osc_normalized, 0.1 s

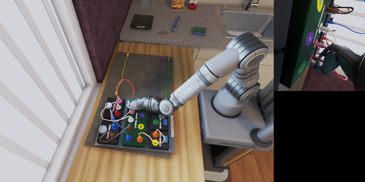R 538 66 966, 41 -73 -54, 88 47 2, 1, tips 14 29 90, 15 47 91, 6 38 53. Base. Camera 448 507 1623, 9 -61 -79, -99 -14 -1

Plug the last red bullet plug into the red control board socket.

[0.001, -0.002, -0.012, 0.000, 0.000, 0.000, 1.00, 0.000, 0.000, 0.000, 0.000, 0.000, 0.000, 0.000, 0.000, 0.000, 0.000, 0.000, 0.000]
